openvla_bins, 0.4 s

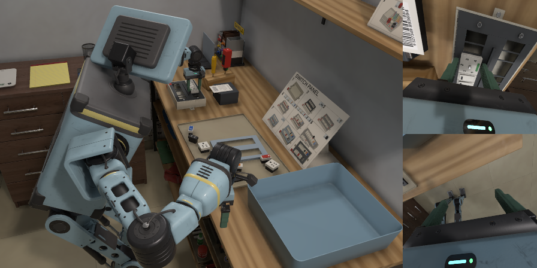R 58 233 1100, -4 81 59, 13 59 -80, 110. L -42 -256 1982, -4 80 60, -96 14 -25, 51. Base. Camera 1027, 4 -81 -59

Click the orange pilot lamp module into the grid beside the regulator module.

128 128 128 128 128 128 255 135 114 97 128 129 128 125 128 128 128
